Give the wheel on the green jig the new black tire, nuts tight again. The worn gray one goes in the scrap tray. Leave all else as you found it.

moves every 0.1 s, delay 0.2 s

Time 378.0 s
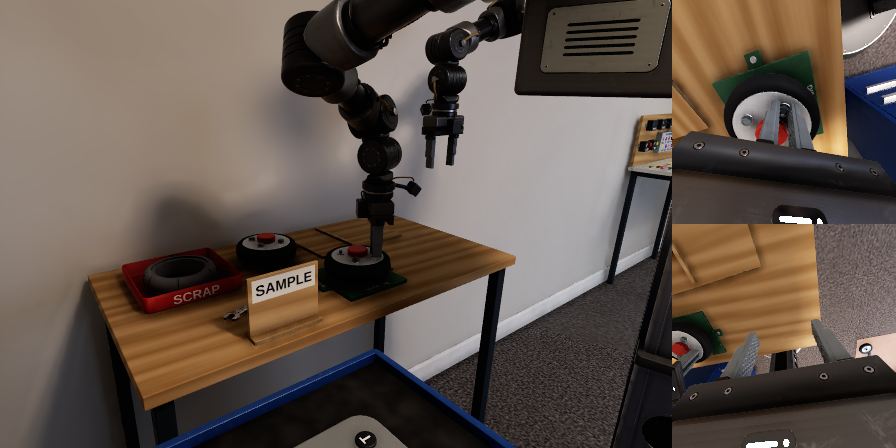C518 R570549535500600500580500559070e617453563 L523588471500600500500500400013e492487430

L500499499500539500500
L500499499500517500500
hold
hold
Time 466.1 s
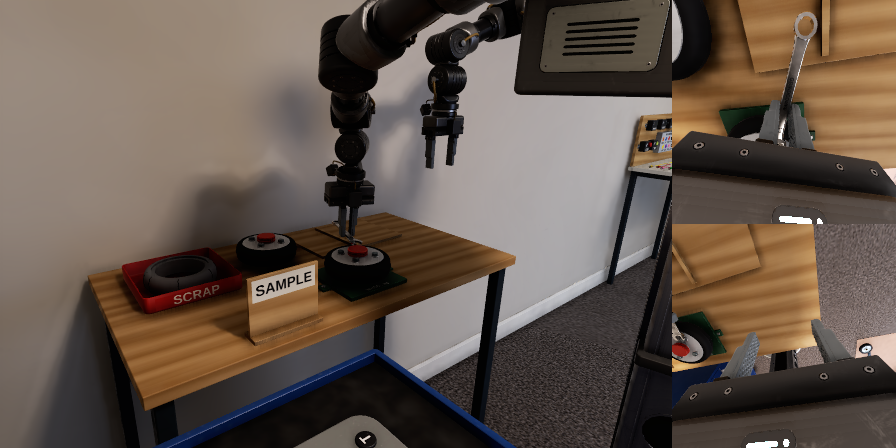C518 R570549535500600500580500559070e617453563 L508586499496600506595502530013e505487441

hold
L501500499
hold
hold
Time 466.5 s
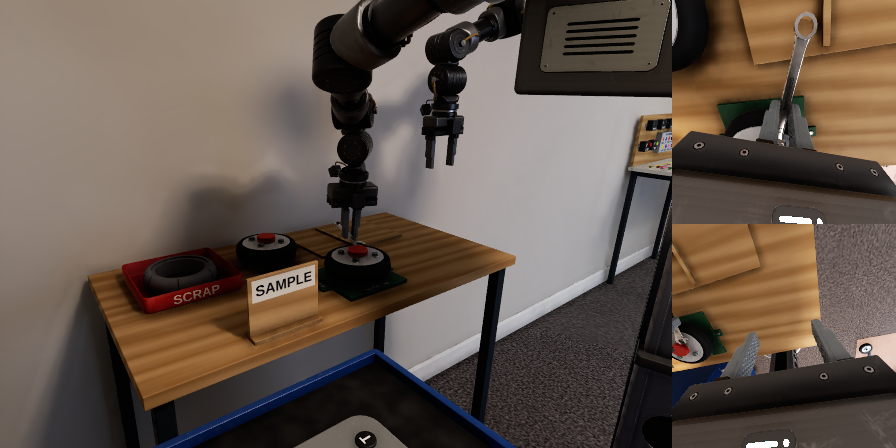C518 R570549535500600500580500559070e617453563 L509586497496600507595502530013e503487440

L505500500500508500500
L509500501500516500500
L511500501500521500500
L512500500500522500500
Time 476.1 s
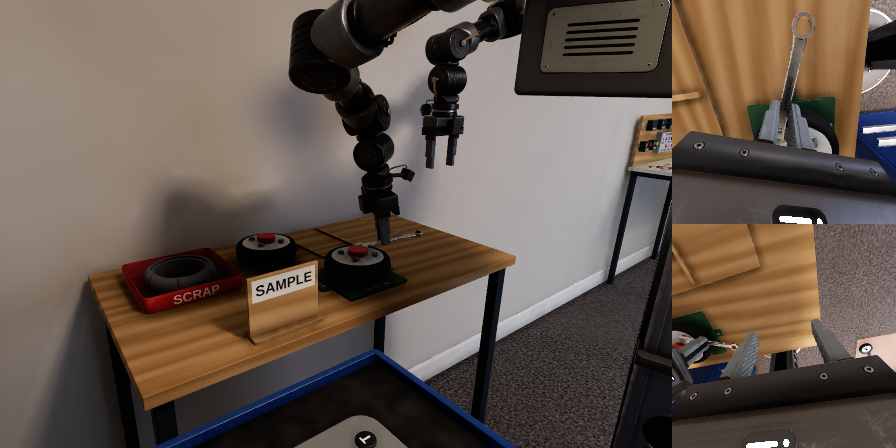C518 R570549535500600500580500559070e617453563 L530586487516598510526506404013e494487433

L500500486499523500500
L499501486500523501500
L498501486500523501500
L497501486499522501500
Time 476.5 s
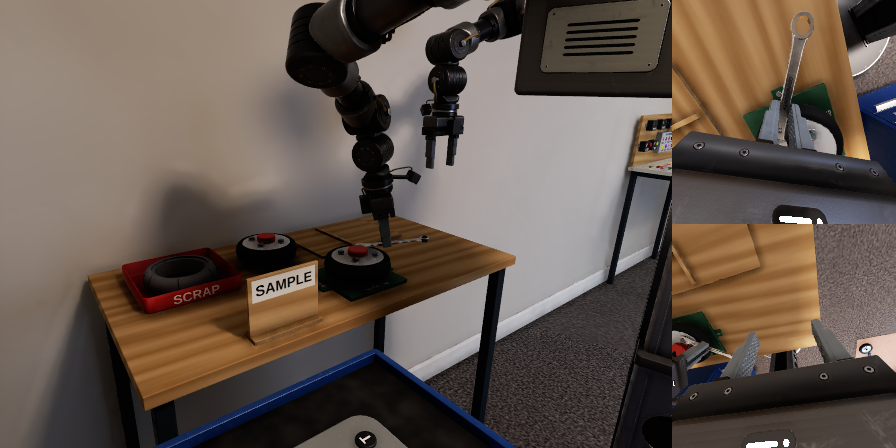C518 R570550535500600500580500559070e617453563 L531586483518598506502506400013e494485433

L496501486499522501500
L496501486499522501500e502491506
L496501490499516501500e502491505
L497501494
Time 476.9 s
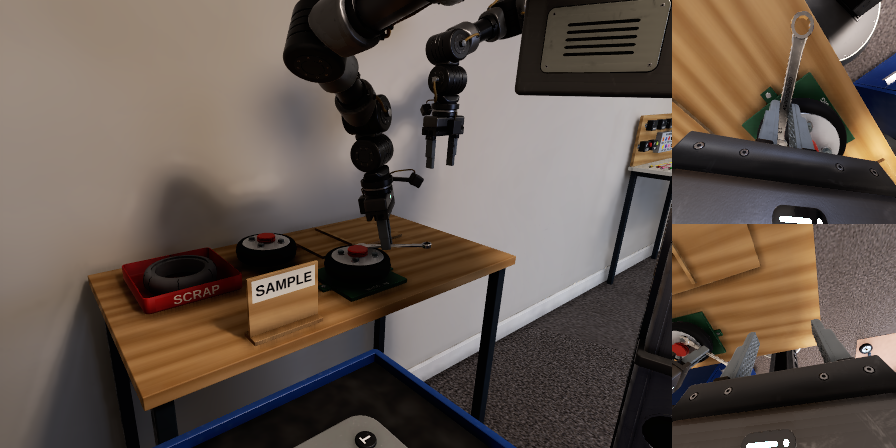C518 R571550535500600500580500559070e617453563 L530586478519598501471506404013e493482433

hold
hold
L499501500500496501500
L501501503500490501500
L506501504500489501500
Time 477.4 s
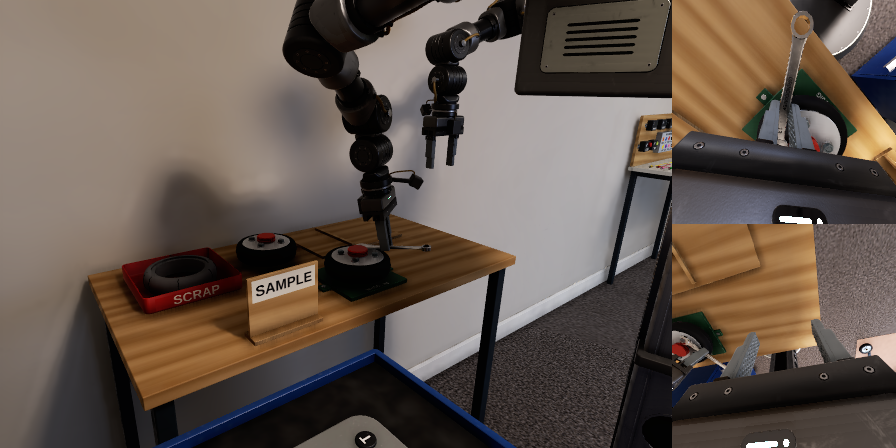C518 R570550535500600500580500559070e617453563 L530586477519598499463506407013e493480434

L511498504500492500500
L512490503500495500500
L508483504500494500500
L501484511500485500500
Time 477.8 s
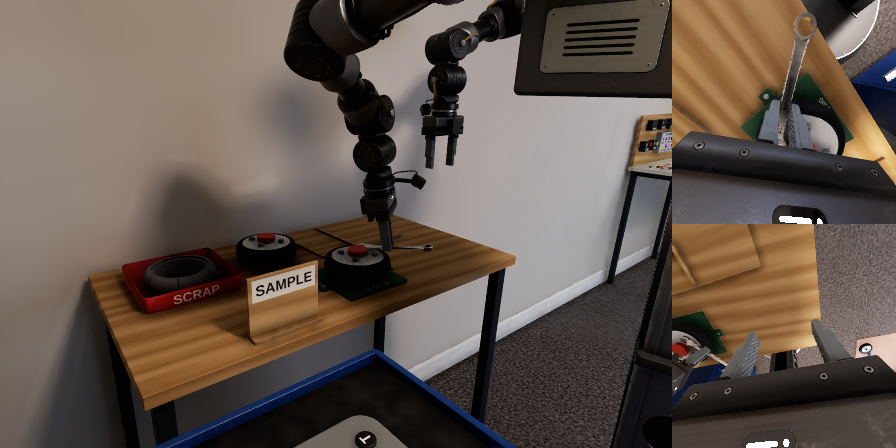C518 R570549535500600500580500559070e617453563 L532586478518598501473506404013e494482435

L495491518500473499500
L491497523500465499500
L490499524500462500500
L491500524500461500500e505509501
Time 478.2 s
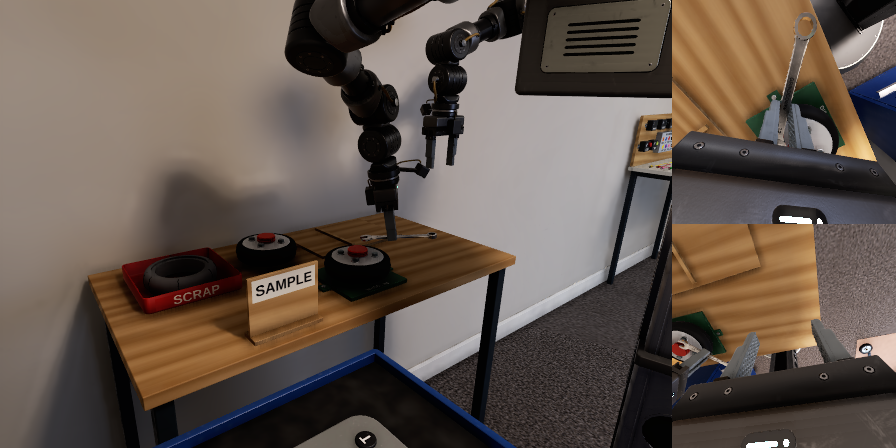C518 R570549535500600500580500559070e617453563 L533581482518598504493506400013e493481434

L492500523500461500500e507508503
L492500521500464500500
L493502518500468500500
L494506513500477500500
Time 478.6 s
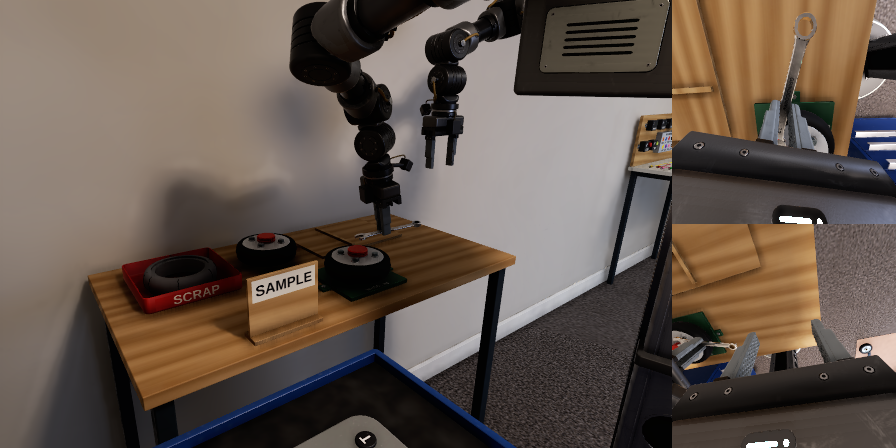C518 R570549535500600500580500559070e617453563 L530581490515598511537505407013e495484435

L497510507500487500500
L498508503500495501500
hold
hold
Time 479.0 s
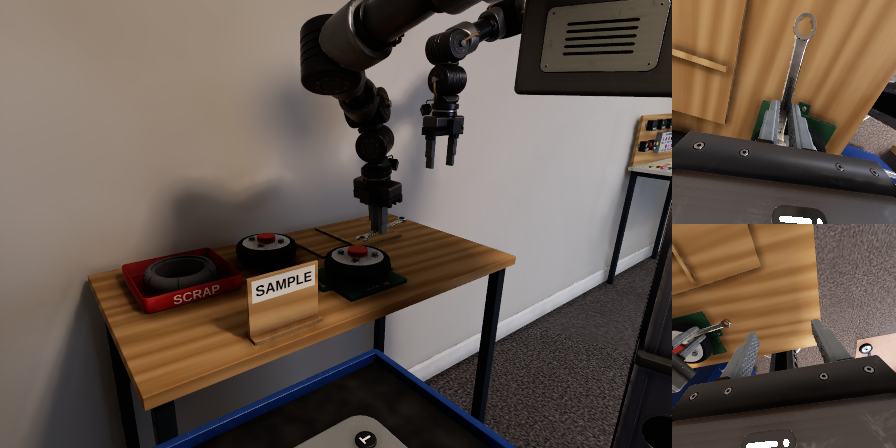C518 R570549535500600500580500559070e617453563 L527583497509598516570505429013e498488436

hold
L502504499500502499500
L502507498500503499500
L501507495
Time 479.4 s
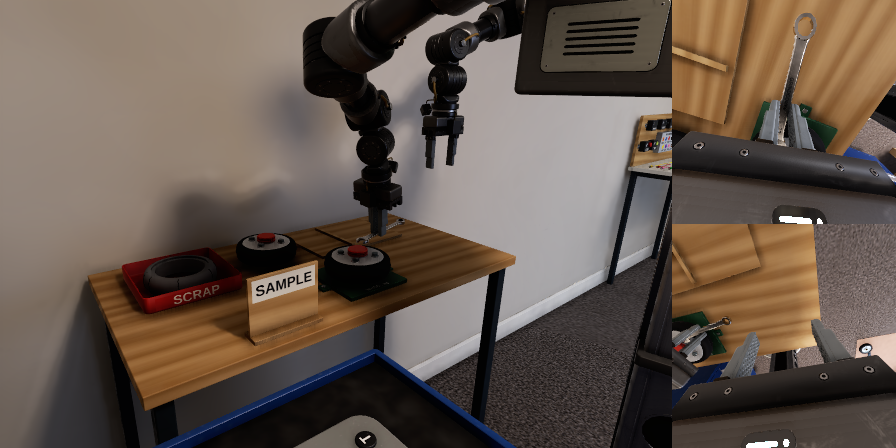C518 R570549535500600500580500559070e617453563 L527584497508598516571505430013e499489436

L497502493
L495500491
L495500491
L497500494
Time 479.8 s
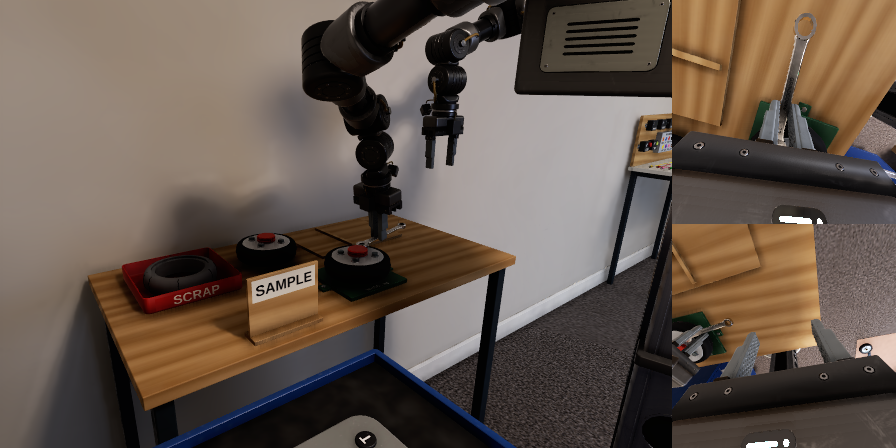C518 R570549535500600500580500559070e617453563 L527586495509598516569505428013e499490435

hold
hold
hold
L503500497500508500500
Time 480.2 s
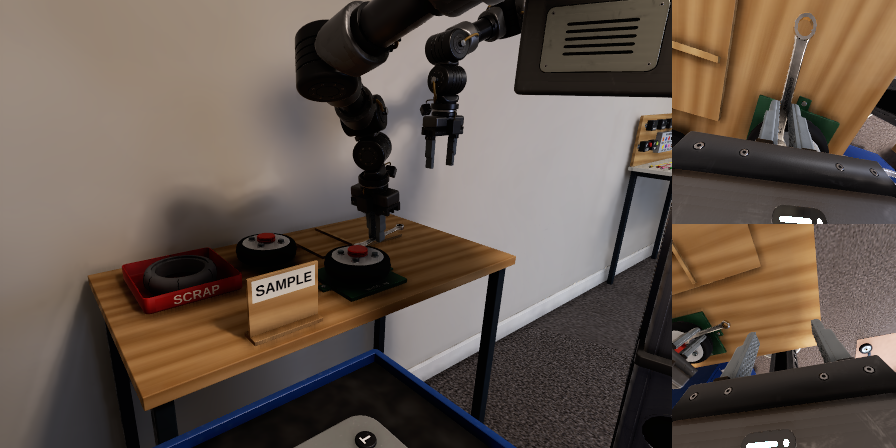C518 R570549535500600500580500559070e617453563 L526586493510598516569505428013e496490433

L506500493501516500500
L507499490501522500500
L508499488500523500500
L508499487499524500500
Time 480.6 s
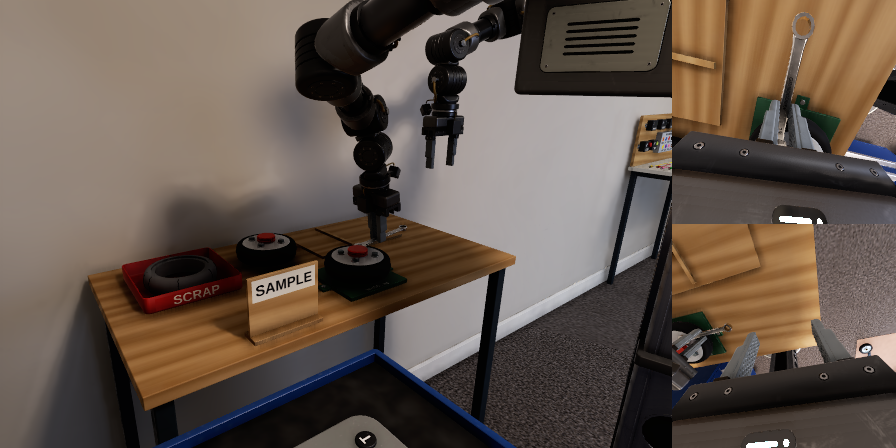C518 R570550535500600500580500559070e617453563 L527586492511598515561506421013e496490433

L507500486499525500500e498489503
L506500485499525500500
L505499485499525500500
L504499485499525500500
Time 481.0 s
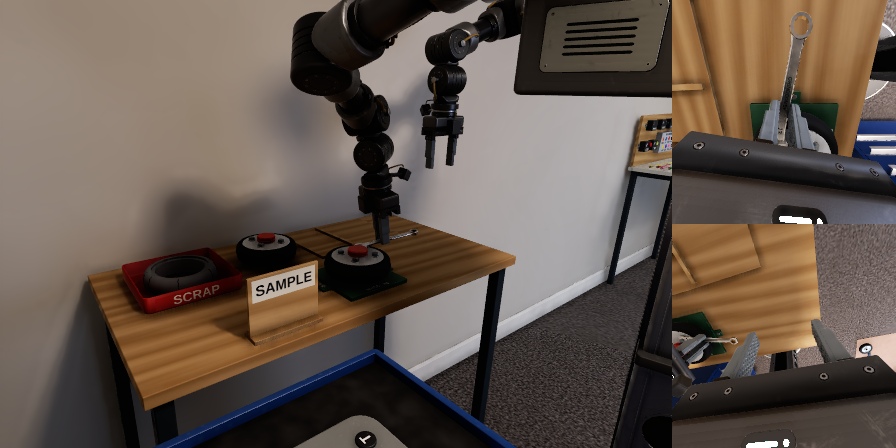C518 R570550535500600500580500559070e617453563 L529586489515598512536506407014e495488433

L503499484499525500500
L502500484499525501500
L501500484499524501500
L500500488499517500500
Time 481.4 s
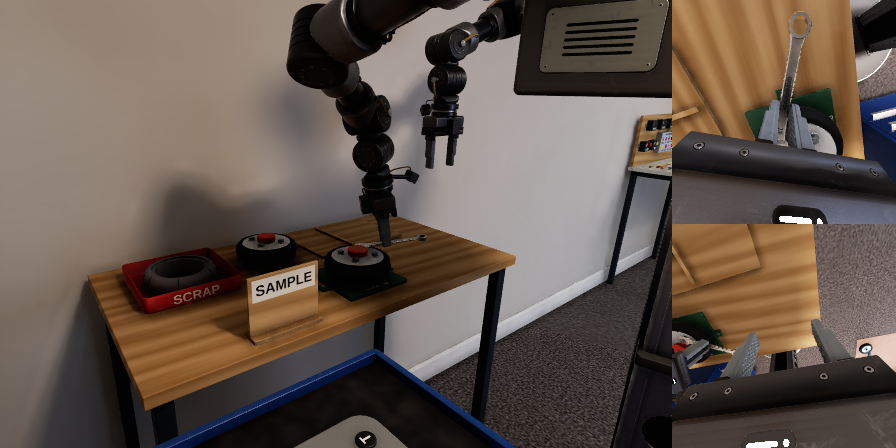C518 R570550535500600500580500559070e617453563 L531586485518598507508506401014e494485433

hold
hold
hold
L500500498499496501500
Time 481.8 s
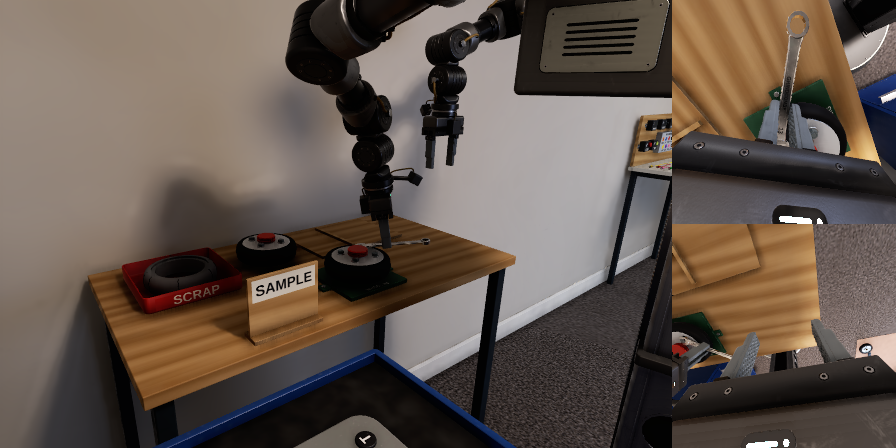C518 R570550535500600500580500559070e617453563 L531586482519598505492506400014e494483434

L500500502499490501500
L505500505499489500500
L510497507500492500500
L511490506500495500500
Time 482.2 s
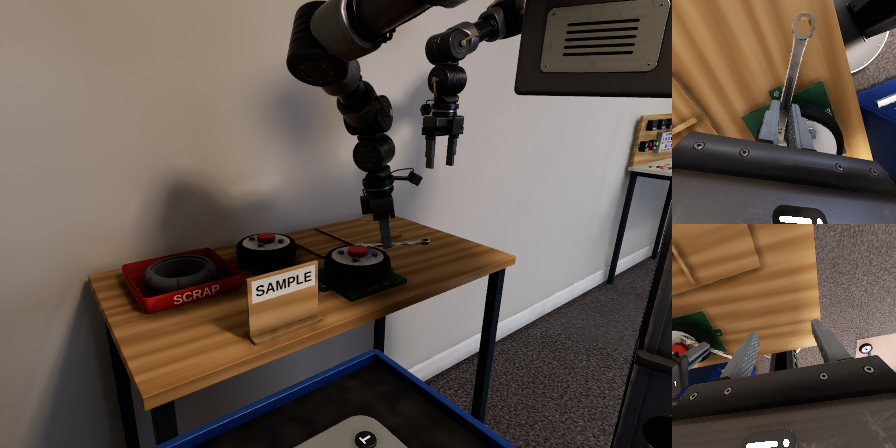C518 R570549535500600500580500559070e617453563 L531587483517598505500505400013e494484434

L508483504500494500500
L502484505500483500500
L497491505500471500500e494501494
L493497506500463500500
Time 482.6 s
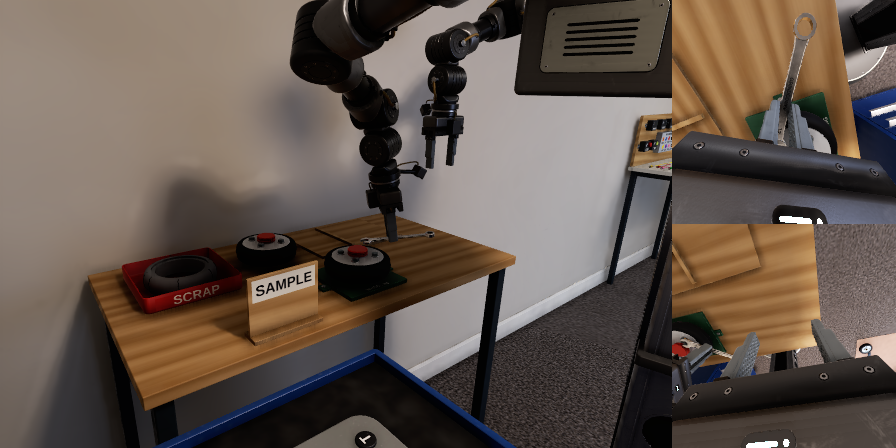C518 R570550535500600500580500559070e617453563 L534582485517598507509505401013e495483435

L492499506500460500500
L493500507500460500500
L493501507500459500500
L493501506500461500500
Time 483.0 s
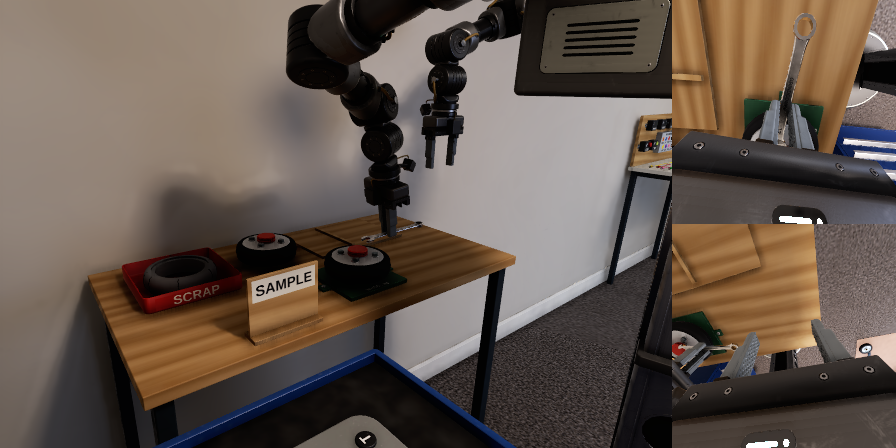C518 R570549535500600500580500559070e617453563 L532581487512598514555505417013e493485432

L492501505501464500500e503509498
L494505503500474500500
L497509502500485500500
L500509501500494500500
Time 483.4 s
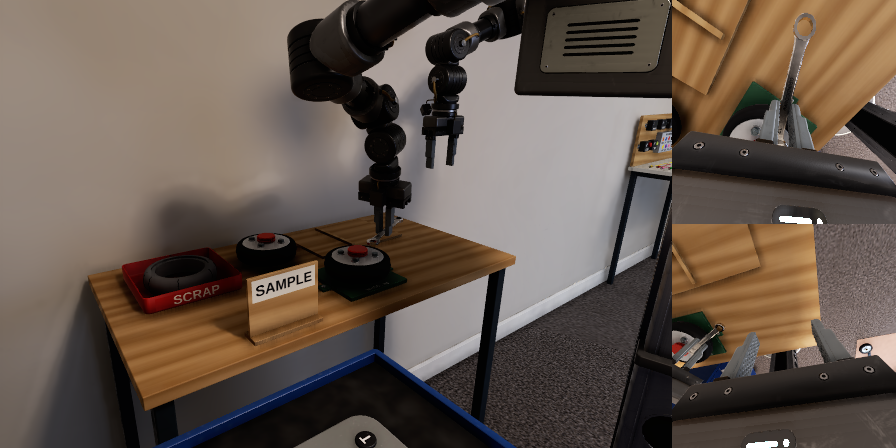C518 R570549535500600500580500559070e617453563 L529581490505598518586505449013e494490431

L500504500
hold
hold
hold
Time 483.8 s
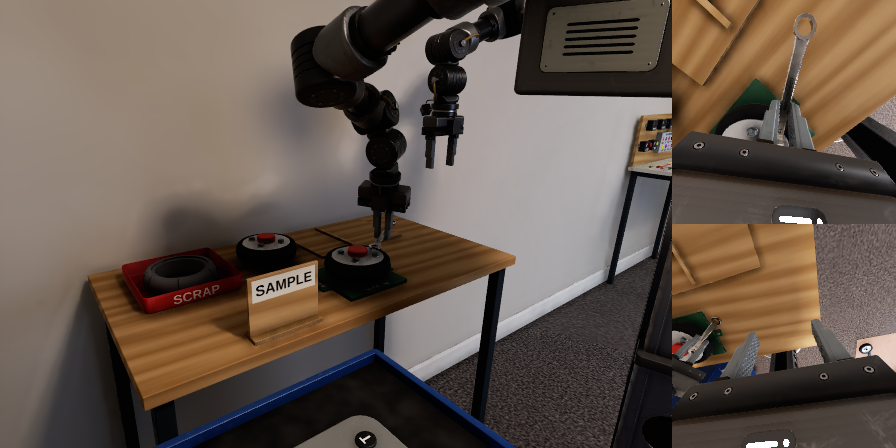C518 R570549535500600500580500559070e617453563 L529584490502598518592505462013e495493431

L501504499500502500500
L502508498500503500500
L501507495
L500503492
L499500489
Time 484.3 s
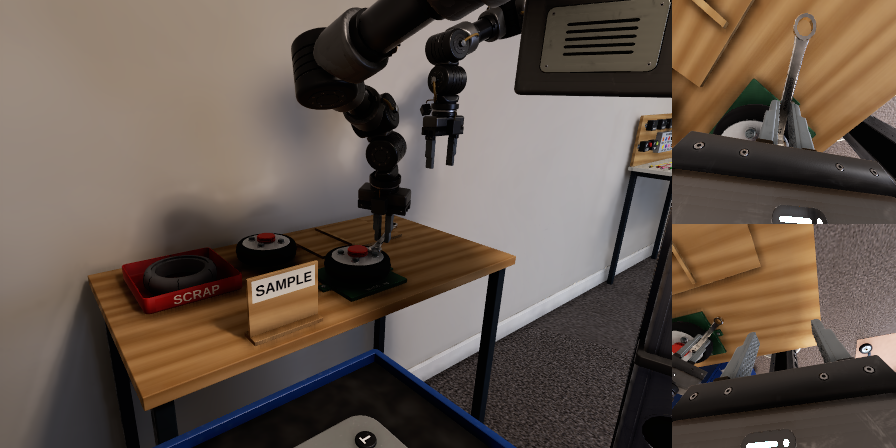C518 R570549535500600500580500559070e617453563 L529586490503598518591505460013e496493430

L499500488
hold
L499500497
hold
